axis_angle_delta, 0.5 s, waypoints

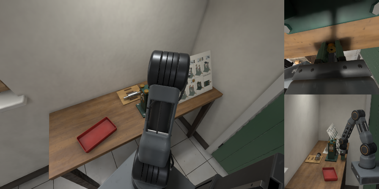R 224 -272 776, -1 0 -100, -31 -95 0, 23. Base. Head -45 46. Camera -3 109 1443, 49 -49 -72, -71 -70 0

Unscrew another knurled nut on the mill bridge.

position: 0.0 0.0 0.2; rotation: 0.18 0.44 0.88 0.1; gripper: 3.4
base: 0.0 0.0 0.0
